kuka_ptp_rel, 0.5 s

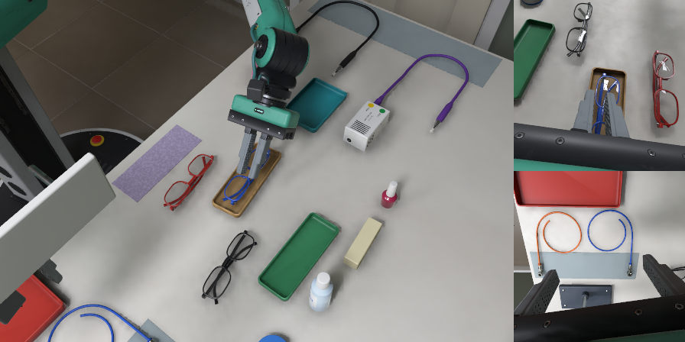R joints 93 67 -84 103 -87 98 -144, 557 -413 190, 0 0 -100, 0 100 0, 110. L joints 64 26 -70 82 -84 58 -52, 657 -22 55, 2 -71 -70, -99 7 -10, 14. Torso joints 577. Camera 917 -439 756, -29 49 -82, 89 45 -4

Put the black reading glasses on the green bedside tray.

R: PTP_REL {A1 0.04, A2 -0.04, A3 0.02, A4 0.09, A5 0.00, A6 0.06, A7 0.13}
L: PTP_REL {A1 3.80, A2 -12.27, A3 -1.56, A4 -10.42, A5 -3.64, A6 -2.17, A7 2.67}
L: GRIP(47.2)
